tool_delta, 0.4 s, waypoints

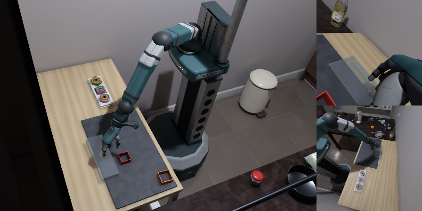R -70 1404 964, 7 99 -15, -71 -6 -70, 46, tips 15 5 124, 15 89 125, 6 43 74. Base. Camera 2287, 9 73 67, 99 -12 0

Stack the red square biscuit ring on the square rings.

R528458510494530530501t500499500i500500500m500500500 B500500500
